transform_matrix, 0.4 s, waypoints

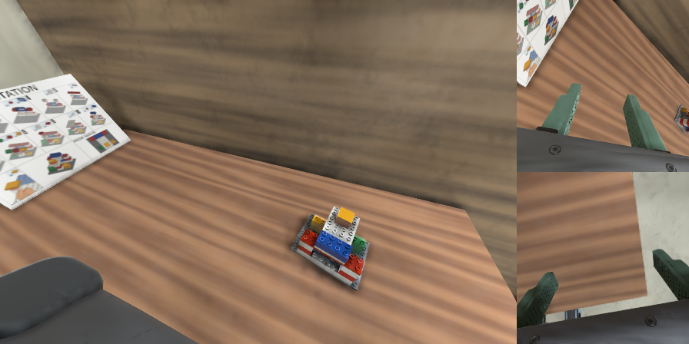R 362 -350 201, 1 0 -100, 0 -100 0, 110. L 259 793 325, 64 -26 -72, 19 -86 47, 50. Base. Head 21 42. Camera 223 30 454, 69 27 -67, 36 -93 0
right matrix: 1.000 0.001 0.007 0.362 0.001 -1.000 -0.005 -0.350 0.007 0.005 -1.000 0.201; gripper: 0.110
left matrix: 0.745 0.192 0.639 0.259 0.443 -0.859 -0.258 0.793 0.499 0.475 -0.725 0.325; gripper: 0.050
base: 0.000 0.000 0.000
head: 0.368 0.733

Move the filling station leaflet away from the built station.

right matrix: 1.000 0.001 0.007 0.362 0.001 -1.000 -0.004 -0.350 0.007 0.004 -1.000 0.201
left matrix: 0.731 0.219 0.647 0.255 0.472 -0.846 -0.247 0.807 0.493 0.486 -0.721 0.327
